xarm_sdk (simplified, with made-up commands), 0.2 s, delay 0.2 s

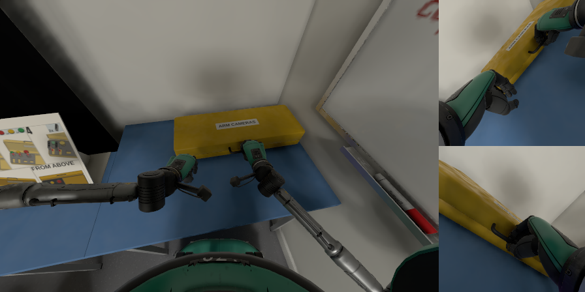R 495 -104 810, 58 9 -81, 80 15 59, 0, tips 15 40 124, 21 51 123, 4 51 123, -12 53 122, -27 53 109. L 359 95 853, 14 -3 -99, -97 19 -14, 11, tips 15 -34 124, 21 -60 126, 4 -60 125, -13 -60 122, -27 -63 109. Base. Head 0 46. Camera 121 0 1315, 62 0 -78, 0 -100 0
right.set_servo_cartesian([494.8, -104.5, 810.0, 144.2, 1.1, 100.0])
right.set_gripper_position(0)
right.move_thumb(15.1, 40.3, 123.8)
right.move_index(20.7, 51.4, 123.0)
right.move_middle(4.4, 51.3, 123.0)
right.move_ring(-12.3, 52.6, 121.7)
right.move_little(-27.4, 53.1, 108.6)
left.set_servo_cartesian([359.1, 95.1, 853.3, -171.7, 0.1, -101.1])
left.set_gripper_position(101)
left.move_thumb(15.1, -33.7, 124.3)
left.move_index(20.6, -59.9, 125.5)
left.move_middle(4.2, -60.5, 125.2)
left.move_ring(-12.7, -60.4, 121.7)
left.move_little(-27.0, -63.0, 108.8)
base.move(0.0, 0.0, 0.0)
head.move(0.0, 45.9)

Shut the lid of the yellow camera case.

right.set_servo_cartesian([496.4, -104.2, 804.9, 144.1, 0.0, 100.0])
right.move_thumb(16.0, 53.9, 118.7)
right.move_index(20.5, 48.3, 121.6)
right.move_middle(4.4, 50.1, 122.3)
right.move_ring(-12.0, 49.2, 120.3)
right.move_little(-26.6, 52.1, 108.6)
left.set_servo_cartesian([360.1, 95.1, 853.0, -171.8, 0.0, -101.1])
left.set_gripper_position(118)
left.move_thumb(15.1, -30.6, 124.3)
left.move_index(20.6, -62.9, 125.6)
left.move_middle(4.2, -62.9, 125.2)
left.move_ring(-12.7, -63.4, 121.7)
left.move_little(-27.0, -65.5, 108.8)
base.move(0.0, -0.1, 0.0)
